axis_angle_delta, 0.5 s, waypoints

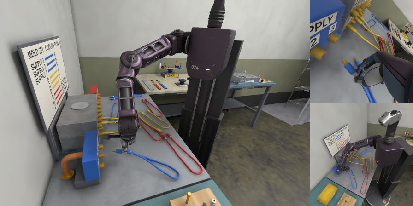R 467 -164 81, 9 8 -99, -72 -69 -12, 5, tips 14 27 105, 20 46 105, 6 43 106, -8 34 48, -18 34 44. Base. Camera 821 202 572, -76 -48 -44, -57 82 7

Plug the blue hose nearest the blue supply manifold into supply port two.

position: 2.1 -2.3 -0.1; rotation: 0.05 0.12 0.99 13.5; gripper: 0.0; thumb: 0.1 1.6 -0.5; index: -0.1 -0.4 -0.1; middle: -0.2 -0.9 -0.4; ring: -0.1 0.2 -0.2; little: 0.0 0.1 -0.1
base: 0.0 0.0 0.0
